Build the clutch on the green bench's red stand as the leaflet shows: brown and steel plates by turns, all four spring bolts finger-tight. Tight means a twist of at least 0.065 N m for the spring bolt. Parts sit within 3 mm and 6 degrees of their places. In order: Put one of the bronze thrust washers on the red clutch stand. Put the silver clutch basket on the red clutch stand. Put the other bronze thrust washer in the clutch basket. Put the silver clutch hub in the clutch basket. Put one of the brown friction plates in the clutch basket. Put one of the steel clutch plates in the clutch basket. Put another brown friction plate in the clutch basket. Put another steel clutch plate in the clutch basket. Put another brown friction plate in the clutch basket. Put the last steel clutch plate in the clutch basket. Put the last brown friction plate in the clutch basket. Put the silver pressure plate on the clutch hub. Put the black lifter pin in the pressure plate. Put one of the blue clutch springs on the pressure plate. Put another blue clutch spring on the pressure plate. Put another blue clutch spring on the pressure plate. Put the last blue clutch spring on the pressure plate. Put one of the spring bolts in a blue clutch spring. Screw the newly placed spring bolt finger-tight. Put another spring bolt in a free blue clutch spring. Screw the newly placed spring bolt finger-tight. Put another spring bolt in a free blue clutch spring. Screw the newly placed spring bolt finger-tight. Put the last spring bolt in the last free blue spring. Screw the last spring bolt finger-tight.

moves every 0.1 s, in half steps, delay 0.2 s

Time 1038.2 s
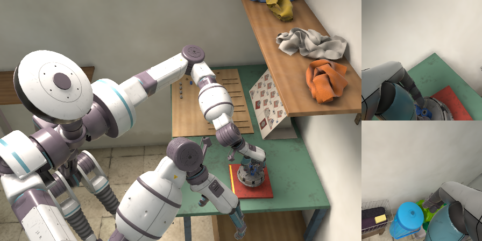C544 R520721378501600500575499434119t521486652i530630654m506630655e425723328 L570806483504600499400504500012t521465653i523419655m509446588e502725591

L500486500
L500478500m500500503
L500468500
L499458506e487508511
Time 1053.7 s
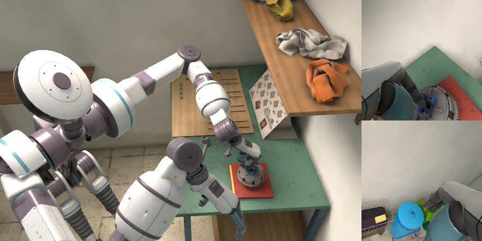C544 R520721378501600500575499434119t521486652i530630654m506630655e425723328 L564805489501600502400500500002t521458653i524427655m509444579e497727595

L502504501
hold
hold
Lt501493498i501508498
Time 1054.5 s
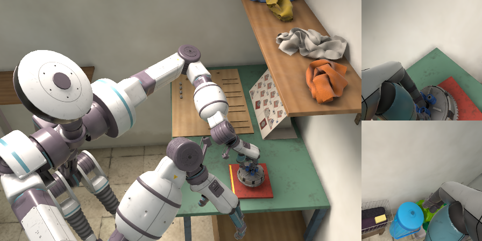C544 R520721378501600500575499434119t521486652i530630654m506630655e425723328 L564806489504600502400504500003t521459653i524427655m509444579e497727595

Li500499500
Lt500503500i499497500
Lt500506500i499493499m500502503
Lt500505500m500501504
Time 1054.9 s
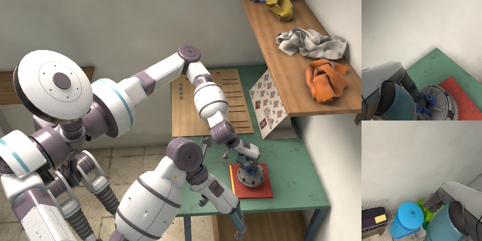C544 R520721378501600500575499434119t521486652i530630654m506630655e425723328 L564806489504600502400504500006t521461653i524425655m509444579e497727595

Lt500502500m500501509
Li500499500m500499506
L500498500m500500504
L500496500m499500503
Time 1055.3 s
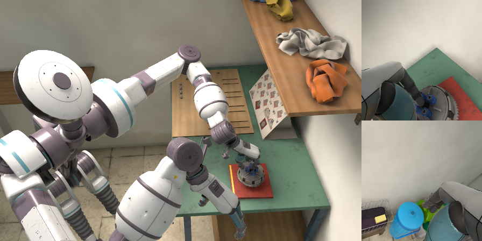C544 R520721378501600500575499434119t521486652i530630654m506630655e425723328 L564806489504600502400504500013t521466653i523419654m509445583e497727595

L500490500m499500503
L500486500
L500476500m500500503
L499466502
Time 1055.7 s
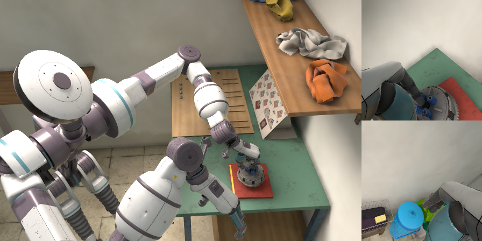C544 R520721378501600500575499434119t521486652i530630654m506630655e425723328 L564805489504600502400504500013t521465653i523419655m508445589e496727595

L498456508
L500456513m500500502e482508513
L499472511m500500501
L500490504
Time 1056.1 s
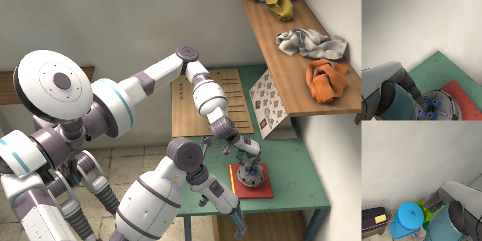C544 R520721378501600500575499434119t521486652i530630654m506630655e425723328 L564799489504600502400504500012t521465653i523419655m508445592e494728597

hold
hold
hold
hold
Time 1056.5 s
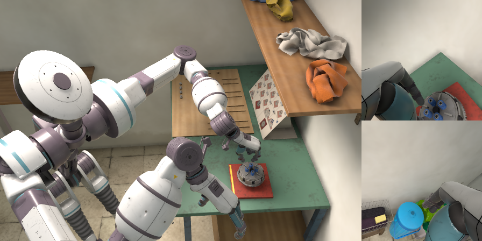C544 R520721378501600500575499434119t521486652i530630654m506630655e425723328 L564795491504600502400504500012t521465653i523419655m508445593e493729598

L494500511i500499500
L491502522t500496499i500503499m500500499
L482506543t501499500i500501500m500500501
L474508559m500501500
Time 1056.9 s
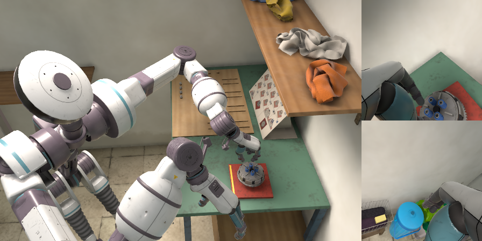C544 R520721378501600500575499434119t521486652i530630654m506630655e425723328 L563795492504600502400504500012t521465653i523419655m508445593e492729598

L464512578t500497500i500503500m500500499
L459514591499500502500t501492498i501507498m500501496e383552551
L454516600499498502500t499500500i500500501m500500501e370546549
L453516602t500503501i500498501m500500502e366534545
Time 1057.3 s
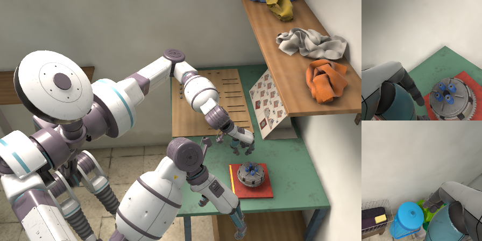C544 R520721378501600500575499434119t521486652i530630654m506630655e425723328 L558797505504600502400504500008t522462653i523421654m508446592e478738606

L452516604
L455514603
L455514603499498502500e370514520
L453514602e374498515
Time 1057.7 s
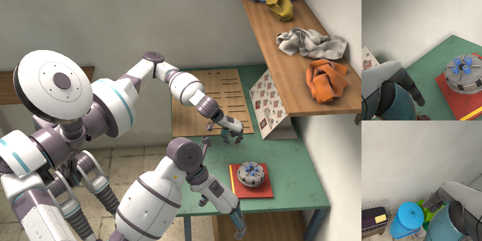C544 R520721378501600500575499434119t521486652i530630654m506630655e425723328 L548800525504600501400504499009t522463653i524421655m509446593e451746615

L453514602e378494508
L455514603502498501500e374516499
L452516604501498503500e379532486
L455516603499498502500e388516484
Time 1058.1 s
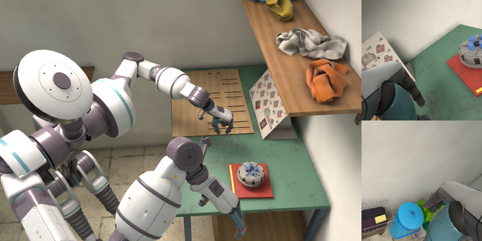C544 R520721378501600500575499434119t521486652i530630654m506630655e425723328 L539803546503600501400503499010t522464653i524421655m509446593e424747618

L453516602499498502500e399496485
L453516602e402516476
L453514602499498502500e406518473
L454514600e418506475
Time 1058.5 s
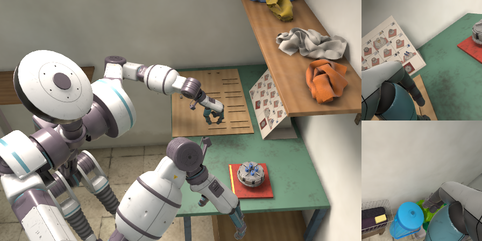C544 R520721378501600500575499434119t521486652i530630654m506630655e425723328 L530806567502600501400502497010t522464653i524421655m509446593e400750616

L455514603e425514472
L453518602500498500500e430514470
L453516602499498502500e441496478
L454514600
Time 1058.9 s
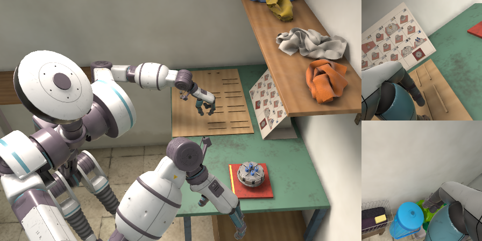C544 R520721378501600500575499434119t521486652i530630654m506630655e425723328 L521809588502600500400502497010t522464653i524421655m509446593e383753610

L455516603501498503500e457506479
L455514603e460528472
L454514600500498500500e469520477
L454514600500498500500e477498488
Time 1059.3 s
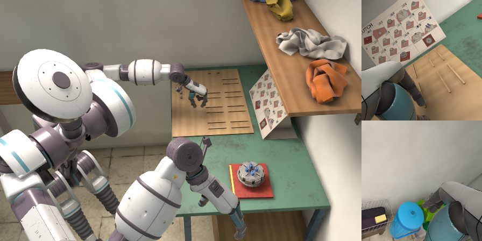C544 R520722378501600500575499434119t521486652i530630654m506630655e424723328 L511812609501600500400501495010t522464653i524421655m509446593e372752606

L453514602e481492492
L453514602499498502500
L454514600
L455514598
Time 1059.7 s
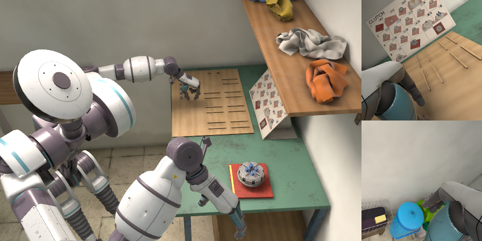C544 R520721378501600500575499434119t521486652i530630654m506630655e425723328 L502815630501600500400501494010t522464653i524421655m509446593e366755602

L458514593
L463512584502498501500
L467510571
L472508562
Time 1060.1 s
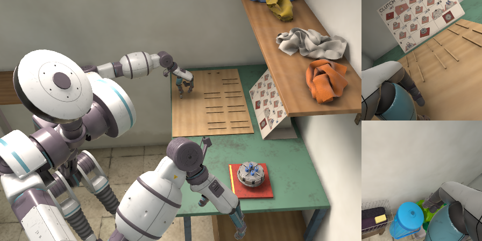C544 R520721378501600500575499434119t521486652i530630654m506630655e425723328 L493818649500600499400500494010t522464653i524421655m509446593e365754602

L478506551
L483506541
L489504526
L492504516
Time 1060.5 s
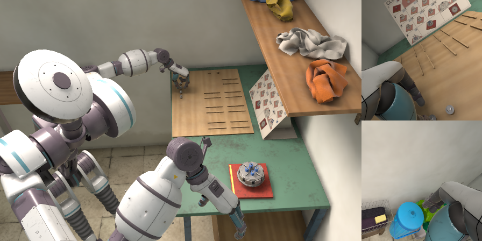C544 R520721378501600500575499434119t521486652i530630654m506630655e425723328 L488820662500600500400500493010t522464653i524421655m509446593e367755603

L495500509
L498500504
hold
hold
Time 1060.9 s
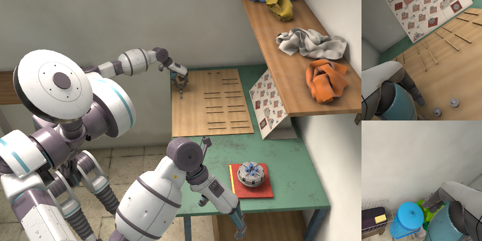C544 R520721378501600500575499434119t521486652i530630654m506630655e425723328 L486820665500600500400500493010t522464653i524421655m509446593e367755603

hold
L501504494500502500500
L501508485498504499500
L503514481498504499500
L502518483500504500500
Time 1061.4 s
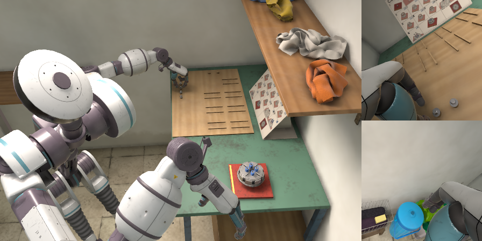C544 R520721378501600500575499434119t521486652i530630654m506630655e425723328 L486821664500600500400500494010t522464653i524421655m509446593e367755603

L500520487500504500500
L499520488
L500516496
L501514498
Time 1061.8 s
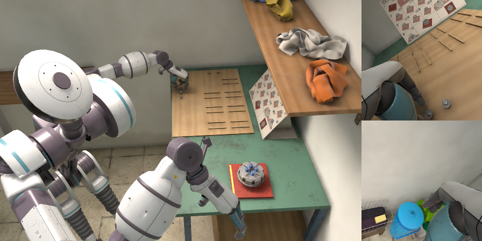C544 R520721378501600500575499434119t521486652i530630654m506630655e425723328 L487824661500600499400500497010t522464653i524421655m509446593e367757602

L500510500
hold
L500502500
Lt500497500i500502500
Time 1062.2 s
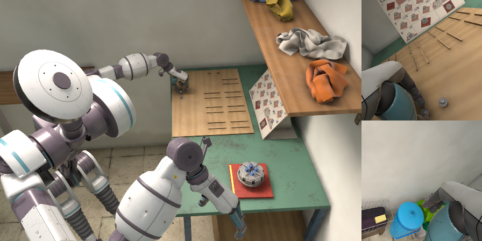C544 R520721378501600500575499434119t521486652i530630654m506630655e425723328 L487827660500600499400500497010t522464653i524421655m509446593e367759601

Lt500494500i500505500
Lt500494500i500505500
Lt500494500i501506500
Lt500495500i501506500
Lt500500499i501506500
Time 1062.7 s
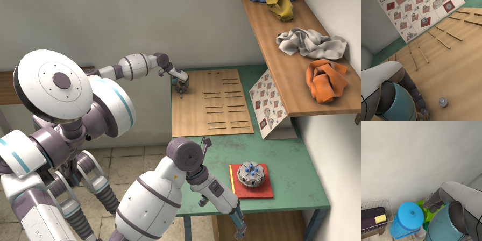C544 R520721378501600500575499434119t521486652i530630654m506630655e425723328 L487827660500600499400500497002t522458654i524425655m509446593e367759601

Lt500496499i500503499m500500499
Lt500493498i500505498m500500497
Lm500501496
Lt501492498i501506498m500500496
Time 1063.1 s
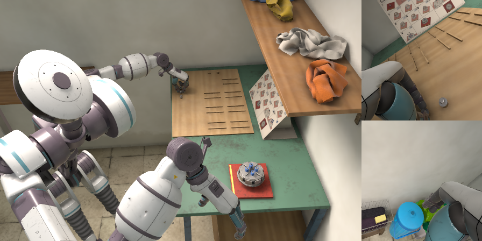C544 R520721378501600500575499434119t521486652i530630654m506630655e425723328 L487827660500600499400500497000t522457653i524429655m509446593e367759601

Lt501492498i501507498m500500496
L500498500t501491498i501508498m500500496
L500494500t501490497i501509497m500500496
L500484500
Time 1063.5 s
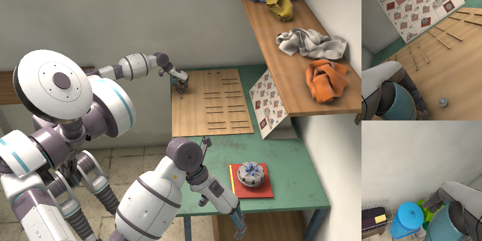C544 R520721378501600500575499434119t521486652i530630654m506630655e425723328 L487827660500600499400500497000t521455653i524429655m509446587e367759601

L500474500t502490497i502510497m500500496
L500456500
L500446500m500500496
L500460500
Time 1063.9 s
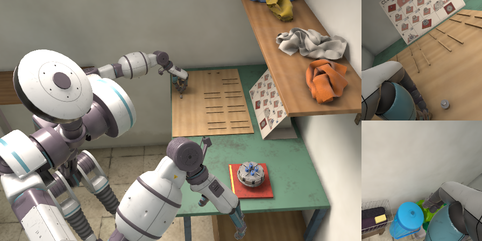C544 R520721378501600500575499434119t521486652i530630654m506630655e425723328 L487823660500600499400500497000t521455653i524429655m509446583e367758601

L500484500m500499498
hold
hold
L506500492
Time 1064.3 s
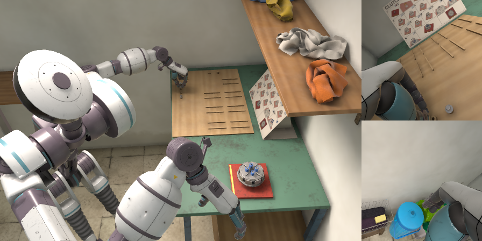C544 R520721378501600500575499434119t521486652i530630654m506630655e425723328 L487816660500600499400500497000t521455653i525429655m509445580e366754602

L512496477
L522494458
L530492443501500498500
L539490426
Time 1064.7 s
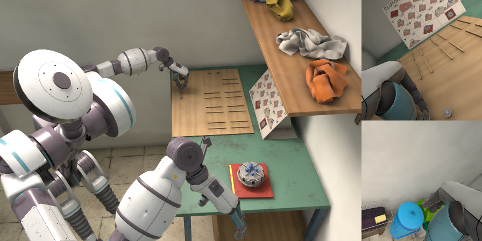C544 R520721378501600500575499434119t521486652i530630654m506630655e425723328 L488816657500600499400500497000t521455653i525429655m509445579e366754602

L545490411
L551488403501500498500
L552488401501498498500
L553488399501498498500
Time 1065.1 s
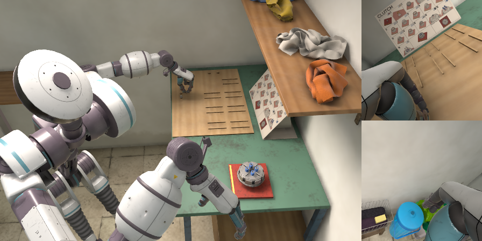C544 R520721378501600500575499434119t521486652i530630654m506630655e425723328 L496814641501600500400501497000t521455653i525429655m509445579e365753602

L553488399
L553488399501500498500
L553488399501498498500
L552488401501498498500
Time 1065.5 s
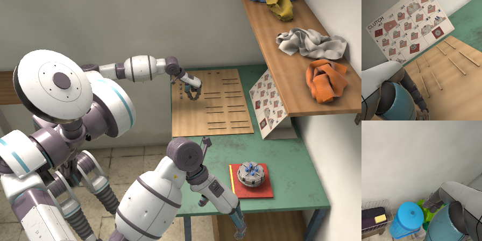C544 R520721378501600500575499434119t521486652i530630654m506630655e425723328 L507811621502600501400502496000t521455653i525429655m509445579e367753603

L550488400
L551488398501498498500
L553486399503498499500t503490497m500499499
L553488399503498499500
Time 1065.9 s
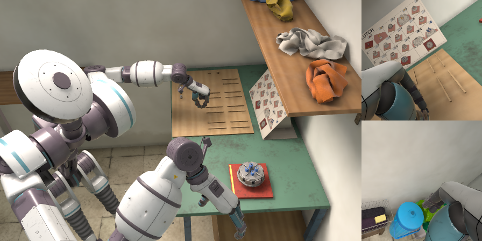C544 R520721378501600500575499434119t521486652i530630654m506630655e425723328 L517809600503600502400503495000t521455653i525429655m509445579e375757606

L553488399
L553488399501498498500
L553486399503498499500
L551488398503498499500
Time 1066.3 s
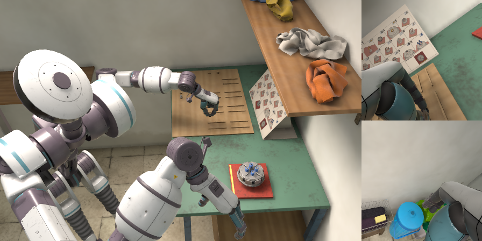C544 R520721378501600500575499434119t521486652i530630654m506630655e425723328 L528806580503600503400503493000t522455653i525429655m509444579e388763608

L551488398
L553486399501500498500
L554486397503498499500
L553488399503498499500e624502500
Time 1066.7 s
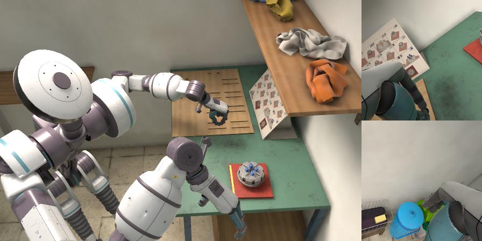C544 R520721378501600500575499434119t521486652i530630654m506630655e425723328 L539804559504600505400504492000t522455653i525429655m509444579e407768610

L551488398e628490497
L551486398501500498500
L552486396501498498500
L551488398501498498500
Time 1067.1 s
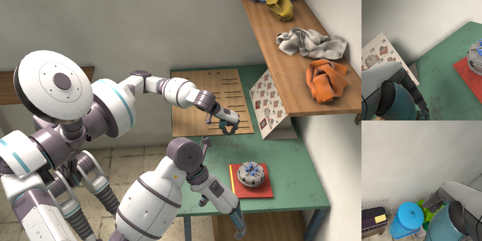C544 R520721378501600500575499434119t521486652i530630654m506630655e425723328 L549801538504600506401505491000t522455653i525429655m509444579e432769610

L553490399e636458474
L553490399501500498500
L550492400
L548496405e625426460
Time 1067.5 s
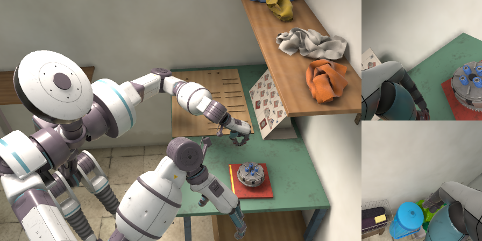C544 R520721378501600500575499434119t521486652i530630654m506630655e425723328 L560799518505600508401506490000t522455653i525429655m509444579e460765605

L543498414500500500500
L537498425
L533500436
L527502449498500499500
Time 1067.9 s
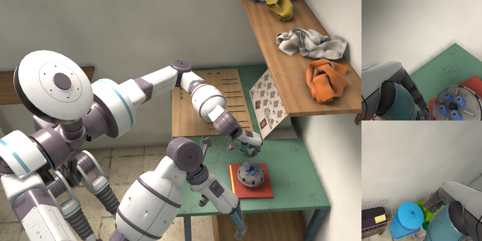C544 R520721378501600500575499434119t521486652i530630654m506630655e425723328 L569798499505599509401506489000t522455653i525429655m509444579e486749598

L520502461
L513504475
L507506486498500499500
hold
